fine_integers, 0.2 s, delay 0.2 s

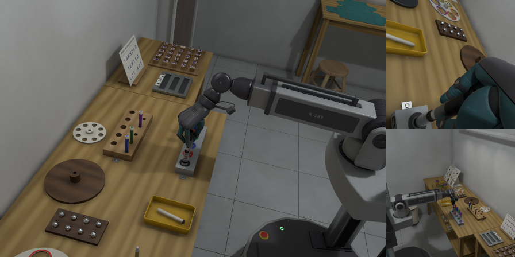R 638 -36 143, 0 -1 -100, 81 59 0, 15, tips 15 32 122, 24 61 123, 6 62 123, -8 28 65, -17 31 57. Camera 711 992 1021, -6 -78 -62, -99 -3 13
63827,-3614,14337,14236,27999,-84,1451,1493,3187,12172,2390,6079,12254,636,6196,12310,-816,2828,6453,-1702,3077,5672

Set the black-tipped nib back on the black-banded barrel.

63895,-3401,13881,14229,27965,35,37,1676,4954,11471,2272,5285,12055,558,5209,11873,-816,2928,6253,-1555,3004,5841
